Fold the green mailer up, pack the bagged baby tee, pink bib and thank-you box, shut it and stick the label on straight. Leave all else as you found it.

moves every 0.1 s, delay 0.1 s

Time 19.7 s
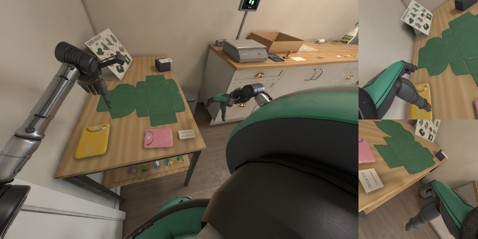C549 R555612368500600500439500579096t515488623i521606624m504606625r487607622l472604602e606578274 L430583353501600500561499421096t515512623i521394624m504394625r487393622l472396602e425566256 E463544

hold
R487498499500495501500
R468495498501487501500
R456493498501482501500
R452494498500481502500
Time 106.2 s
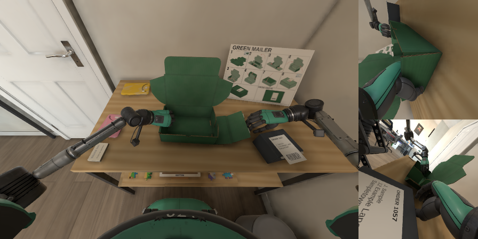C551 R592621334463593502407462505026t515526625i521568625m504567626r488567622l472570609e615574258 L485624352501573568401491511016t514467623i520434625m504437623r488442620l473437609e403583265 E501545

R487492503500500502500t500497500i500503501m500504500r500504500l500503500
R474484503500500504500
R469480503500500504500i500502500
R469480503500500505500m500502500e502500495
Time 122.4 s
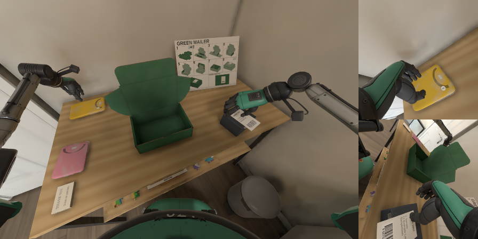C551 R566601341496597524400495504053t515513624i521581626m504581626r488582621l473584610e622561255 L372605377503600500543499410041t515481625i522424625m504426626r487427622l472425609e395567272 E501545

Lt500543492i500457489m500459492r500468496l499483497
Lt500544483i500456482m500453486r501458490l496463486
Lt500530483i500471485r501463487l496463481
Lt498513489i500487491l499471478
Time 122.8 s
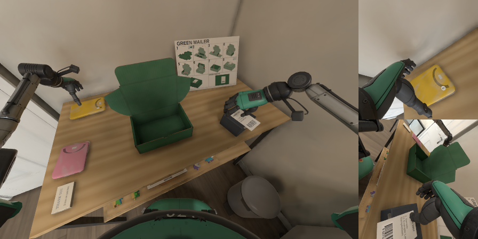C551 R566601341496597524400495504053t515513624i521581626m504581626r488582621l473584610e622561255 L372605377503600500543499410096t515532611i521374610m504378614r488383613l468389597e395567272 E501545

Lt500505494m500492494r500488493
Lt501502498r500493494l501495494
L499504501
L497521504
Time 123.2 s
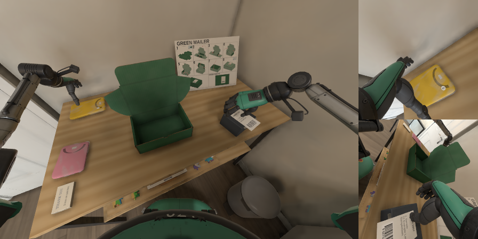C551 R566601341496597524400495504053t515513624i521581626m504581626r488582621l473584610e622561255 L372606378503600500543499410096t515536606i521370607m503370608r488370605l469376584e396567273 E501545

L494538507
L494543507
L495539506
L497532503
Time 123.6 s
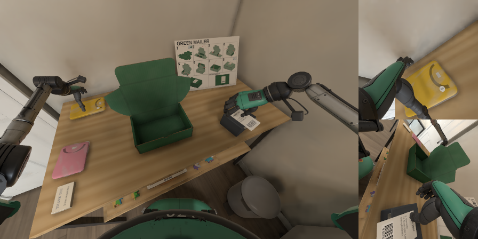C551 R566601341497597524400495504053t515513624i521581626m504581626r488582621l473584610e622561255 L370622380503600500543498410096t515536607i521370607m503370608r488370604l469376584e401569277 E501545

L499527501
L500525500
L500523500
L500514500
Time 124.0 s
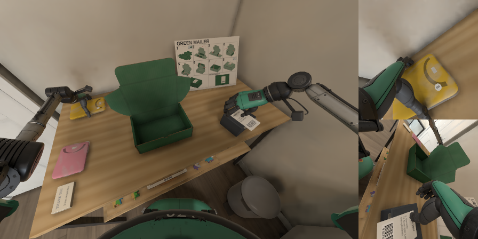C551 R566601341496597524400495504053t515513624i521581626m504581626r488582621l473584610e622561256 L369633381503600501543499410096t515536606i521370607m503369607r488370604l469376584e405570280 E501545

hold
L500507499m501502502
Li500500501
L500505499
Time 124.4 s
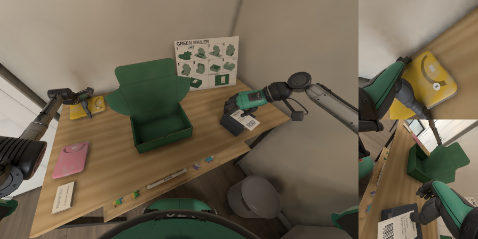C551 R566601341496597524400495504053t515513624i521581626m504581626r488582621l473584610e622561256 L369633381503600501543500410096t515537606i521370606m504368607r488370604l469376584e405570280 E501545

L500496499m501503503
L500489499t500497503m501506505r500503503l501502502
L500489500t500495505m500506505r500505505l501503504
Lm500505505
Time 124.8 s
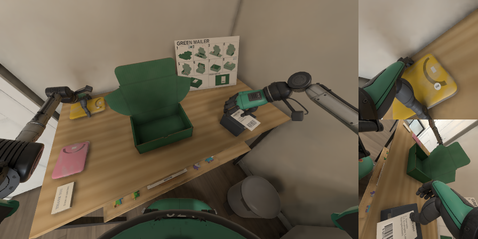C551 R566601341496597524400495504053t515513624i521581626m504581626r488582621l473584610e622561255 L369630381503600500543499410096t515534609i521370607m504373612r488372607l470377586e403570278 E501545

Lt500497503m500505504r500504504
L500499500t500497502m500504503r500505504l501503503
Lt500497502l501503503
Lt500497502l501503503
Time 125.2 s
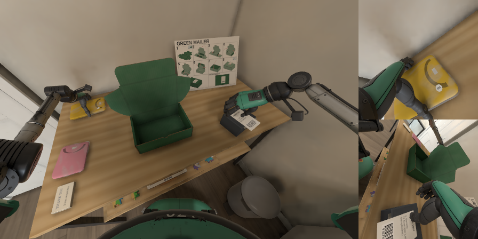C551 R566601341496597524400495504053t515513624i521581626m504581626r488582621l473584610e622561255 L369630381503600500543499410096t515530613i521370607m504378616r488378612l471381590e403570279 E501545

hold
Lt500499500i500503502m500502501
Lt500492504i499507505m500505502r500502502l500502502
Lt500485507i499510505m500507502
Lt500484507i500508504
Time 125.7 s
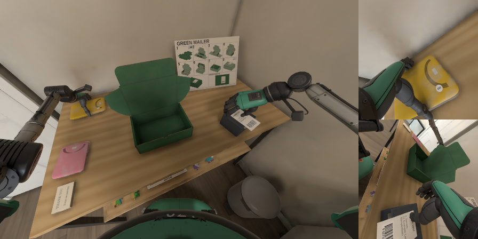C551 R566601341496597524400495504053t515513624i521581626m504581626r488582621l473584610e622561255 L369630381503600500543499410096t515526614i521375611m504379616r488379613l471383593e403570279 E501545

L500501500t500485507i500506503m500508503r500505502l500501501
L500505500t500486506i500506503m500510503r500506502l500501501
L500508500i500506504m500511504l501502502
Lt499488505m500509503r500503501
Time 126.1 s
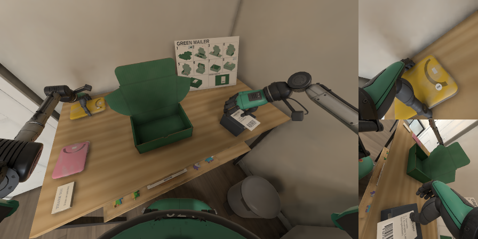C551 R566601341496597524400495504053t515513624i521581626m504581626r488582621l473584610e622561256 L369630381503600500543499410096t516524616i521380613m504381617r488381614l471385594e404570279 E501545

Lt499487505i500504502
Lt499485506
L500507499t500483506i500506503m501510504l500502502
hold
Lm500511504
Lt499484506
Li500506503r500503501
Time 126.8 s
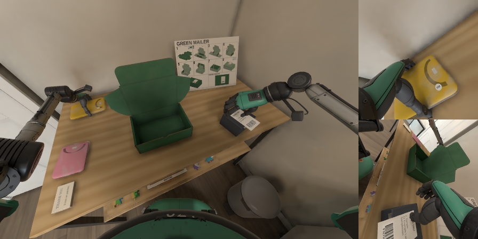C551 R566601341496597524400495504053t515513624i521581626m504581626r488582621l473584610e622561256 L369630381503600501543500410096t515523617i520381614m504382619r487381614l472388597e403570279 E501545

L500506499m501510503
L500501499
L500495499
L500488499t499483506i500507504m500512504l500501501
L500478500
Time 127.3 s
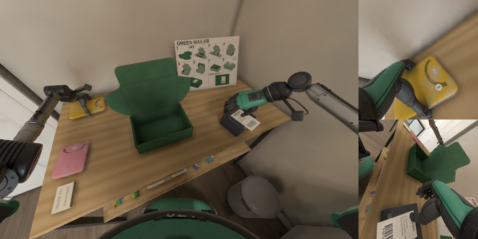C551 R566601341497597524400495504053t515513624i521581626m504581626r488582621l473584610e622561255 L370628381503600500543499410096t515523617i521381615m504382619r487382614l472388597e403570278 E501545

L500467499
L500462499
L500475500m501511503r501503502
hold
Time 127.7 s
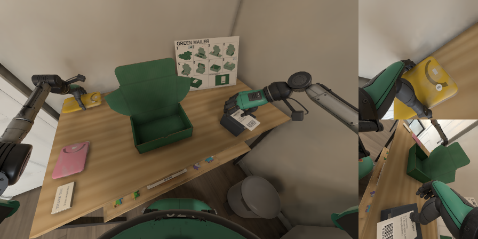C551 R566601341496597524400495504053t515513624i521581626m504581626r488582621l473584610e622561256 L369615381503600500543499410096t515523617i520381616m504382620r488382614l472389598e399568277 E501545

hold
L500500500t498483505r500505502
hold
hold
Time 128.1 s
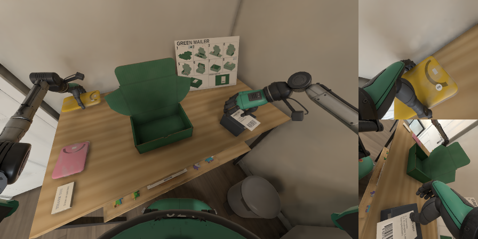C551 R566601341496597524400495504053t515513624i521581626m504581626r488582621l473584610e622561255 L369615381503600500543499410096t515523617i521382616m504382620r488382615l472389598e400568277 E501545

L500499499
Li499506502r500506503
hold
hold
L521492494500505501500r501507503
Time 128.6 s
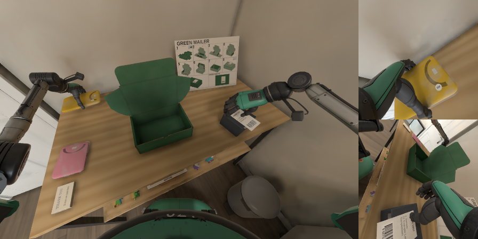C551 R566601341496597524400495504053t515513624i521581626m504581626r488582621l473584610e622561255 L369615380503600500543499410096t515522617i520382615m504382620r487382615l472389598e399568276 E501545

L543484489500509501500e488509477
L551481486500511501500
L552482486500512500500
L552482486500512500500
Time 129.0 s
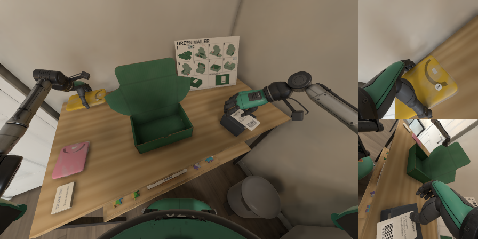C551 R566601341496597524400495504053t515513624i521581626m504581626r488582621l473584610e622561256 L386608376501600501531500405096t515522617i520382615m504382620r488383615l472389598e395571268 E501545

L552482487499512500500
L552482487499511500500
L549484487499511500500
L531489492
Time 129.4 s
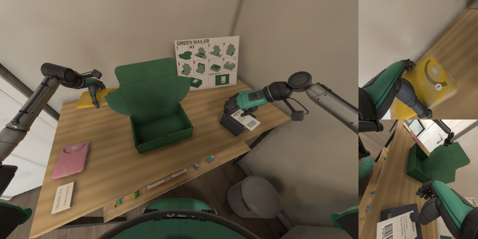C551 R566601341496597524400495504053t515513624i521581626m504581626r488582621l473584610e622561255 L408601370500600501515501401096t516522617i520382615m504382620r488383615l472389598e395573265 E501545

L511496497t497484505i500506502r501508503
hold
L499500500500501499500
hold
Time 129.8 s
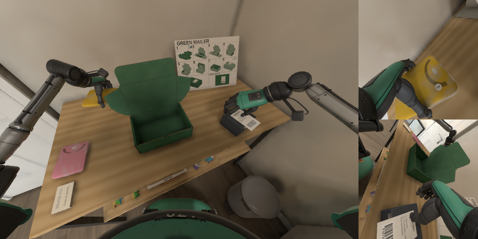C551 R566601341496597524400495504053t515513624i521581626m504581626r488582621l473584610e622561255 L414599369501600500511500401096t515522617i520382615m504382620r488383615l472389598e395573265 E501545

hold
hold
B500498508
B500494522
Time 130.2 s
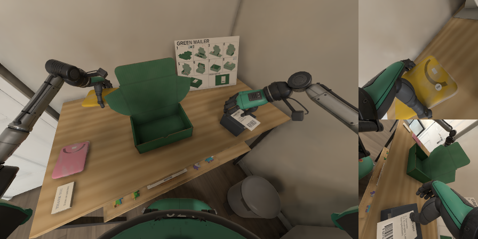C551 R566601341497597524400495504053t515513624i521581626m504581626r488582621l473584610e622561256 L413599369501600500510500401096t515522617i520382615m504382620r488383615l472389598e395573265 E501545

B500489538
B500486551
B501483561
B501482568
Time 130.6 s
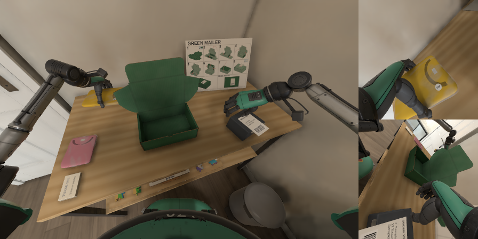C551 R566601341496597524400495504053t515513624i521581626m504581626r488582621l473584610e622561258 L413599369501600500510500401096t515522617i520382615m504382620r488383615l472389598e395573263 E501545

B501481570
B501482567
B501483561
B500486551
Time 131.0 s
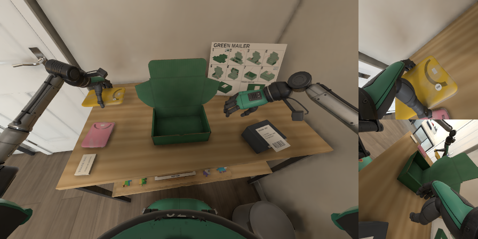C551 R566601341496597524400495504053t515513624i521581626m504581626r488582621l473584610e622561258 L413599369501600500510500401096t515522617i520382615m504382620r488383616l472389598e395573263 E501545

B500490538
B500494522
Lt497485505i500506503m501510502r501509504
hold
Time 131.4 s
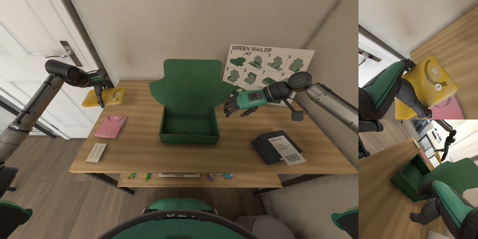C551 R566601341497597524400495504053t515513624i521581626m504581626r488582621l473584610e622561255 L413599369501600500510500401096t515522617i520382615m504382620r488383616l472389598e395573265 E501545

hold
L517501486500501500500r500510504
L535503472501503500500
L542503465501504501500
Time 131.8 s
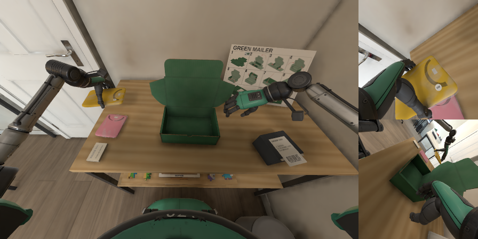C551 R566601341497597524400496504053t515513624i521581626m504581626r488582621l473584610e622561255 L419600365501600501509500400096t515523617i520382616m504383620r488383616l472389598e394574261 E501545

L542501465501504500500
L542502466501504500500
L542502466500503500500
L542502469500503500500
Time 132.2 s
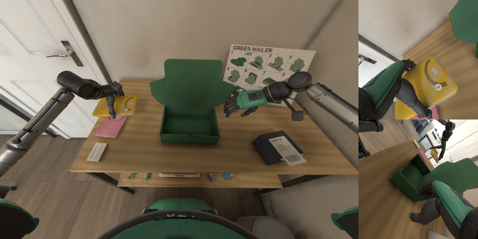C551 R566601341496597524400495504053t515513624i521581626m504581626r488582621l473584610e622561255 L436601351500600503504503400096t515523617i520382616m504383620r488383616l472389598e393577255 E501545

L542501474500504500500
L546501479500504500500
L550499485501504500500
L553499493502503500500
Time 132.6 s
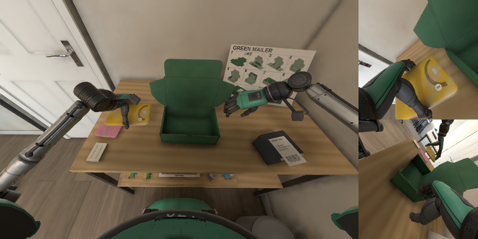C551 R566601341497597524400495504053t515513624i521581626m504581626r488582621l473584610e622561256 L456601340500600504499504400096t515523617i520382616m504383620r488383616l472389598e399583258 E501545

L553499498502503500500
L553499499504503500500
L553498499507502500500
L553498499509501499500e533510517
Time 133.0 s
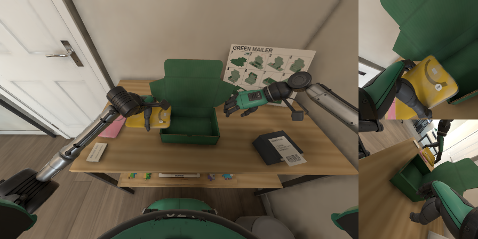C551 R566601341497597524400496504053t515513624i521581626m504581626r488582621l473584610e622561255 L478601339500600509494509401096t515523617i520382616m504383620r488383616l472389598e414589267 E501545

L553499498509500499500m500509502r501511504e534509515
L553499498510500499500e536508512
L554499498511500499500e537507510
L554499497511500499500e538505509
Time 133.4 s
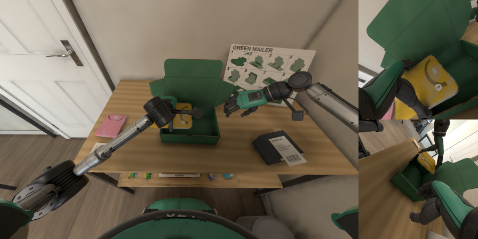C551 R566601341497597524400496504053t515513624i521581626m504581626r488582621l473584610e622561255 L501600339501597523495523403096t515523617i520382616m504383620r488383617l472389598e429593273 E501545

L549499497509501499500e536503508
L530499499506501500500e522501505
L510500500
hold
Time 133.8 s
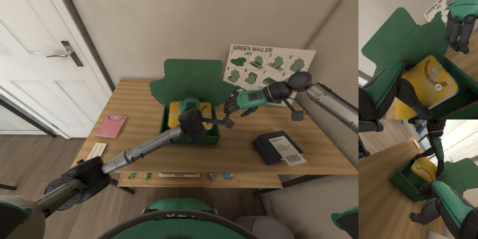C551 R566601341496597524400495504053t515513624i521581626m504581626r488582621l473584610e622561255 L518599339501594534494534406096t515523617i520382616m504383620r488384617l472389598e439593275 E501545

L498500499500500499500
hold
R499500500 L500501501
R491502500 L500510506
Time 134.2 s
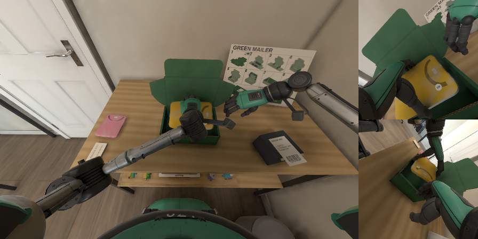C551 R566601341497597524400495504053t515513624i521581626m504581626r488582621l473584610e622561255 L518600339502594534495534406096t515523617i520382616m504383620r488384617l472389598e439594275 E501545

R482503500 L499520510499500500500
R478504500 L499523507494500500500
R477504499 L499520502489500501500
R477504499 L500518500486500501500
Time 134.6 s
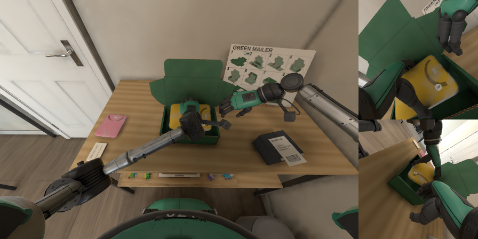C551 R559603341497597524400496504053t515513624i521581626m504581626r488582621l473584610e620564258 L518608342502596528495529404096t515523617i520382616m504383620r488384617l472389598e440594274 E501545

R478504499500501501500 L500517500484500501500
R478504499 L500515500484500501500
R480505500 L500515501485500501500e508496506
R486514500 L500518500491500500500e503498502
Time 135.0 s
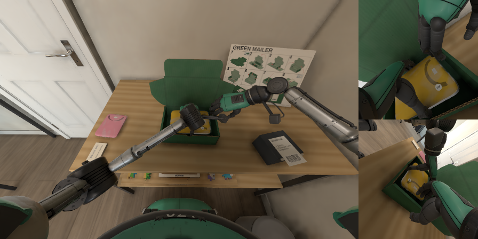C551 R549605341496597524400495505053t515513624i521581626m504581626r488582621l473584610e617568261 L518615341500600506494506400096t515523617i520382616m504383620r488384617l472389598e444593276 E501545

R493524500 L499523500497500500500
R497529499 L499526499
R497529500 L500523500
R497529500 L500514500
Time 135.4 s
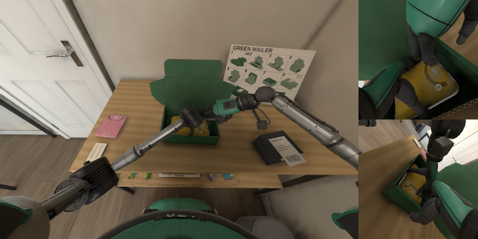C551 R546615341496597524400495504053t515513624i521581626m504581626r488582621l473584610e614572261 L518626341500600500494500400096t515523617i520382616m504383620r488384617l472389598e443595274 E501545

R497528500 L500505500
R499517500
Lt496485505m501509502
Ri500501500
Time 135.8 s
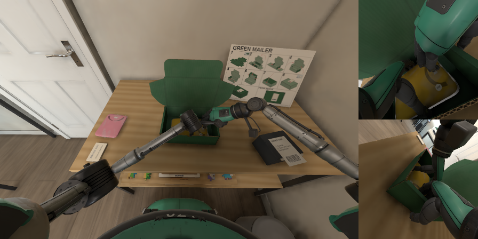C551 R545624341495597524400494504053t515513624i521581626m504581626r488582621l473584610e613575260 L518628341500600500494500400096t515523617i520382616m504383620r488384617l472389598e443595273 E501545

hold
Lt498488505i500504502m501507502r501508503
R500503500 Lt499496502i500501501m500502501r500503501
Lt500500499i500499500m500499500r500499500
Lt500501499i500499499m500499499r500499499l500499499
